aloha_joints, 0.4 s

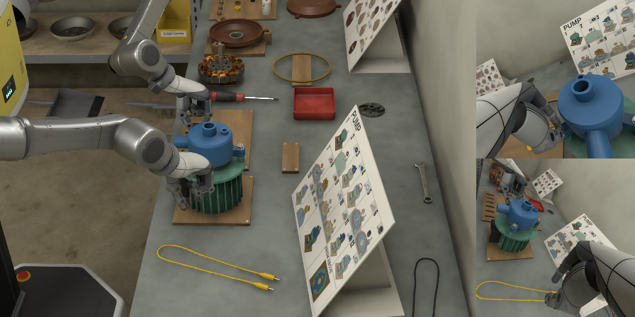R joints 94 90 -106 123 93 -29 5, 582 -327 226, 0 0 -100, 71 70 0, 9, tips 16 32 134, 17 69 136, 7 47 81, -11 44 71. L joints 94 38 -102 129 50 -87 143, 556 15 173, 4 -10 -99, -92 -39 0, 0, tips 17 -40 133, 17 -63 134, 7 -47 72, -11 -45 63. Torso joints 728. Base. Camera 798 -1569 1246, -7 80 -59, 100 6 -4
[1.637, 0.660, -1.778, 2.249, 0.874, -1.527, 2.503, 0.00, 0.017, -0.040, 0.133, 0.017, -0.063, 0.134, 0.007, -0.047, 0.072, -0.011, -0.045, 0.063, 1.642, 1.572, -1.847, 2.151, 1.623, -0.509, 0.082, 0.09, 0.016, 0.032, 0.134, 0.017, 0.069, 0.136, 0.007, 0.047, 0.081, -0.011, 0.044, 0.071, 0.728, 0.000, 0.000, 0.000]

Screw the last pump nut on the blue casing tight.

[1.609, 0.790, -1.837, 2.277, 0.644, -1.218, 2.137, 0.00, 0.017, -0.040, 0.133, 0.017, -0.063, 0.134, 0.007, -0.047, 0.072, -0.011, -0.044, 0.064, 1.638, 1.571, -1.848, 2.149, 1.623, -0.505, 0.078, 0.09, 0.015, 0.033, 0.134, 0.016, 0.069, 0.136, 0.007, 0.047, 0.081, -0.011, 0.044, 0.070, 0.730, 0.000, 0.000, 0.000]
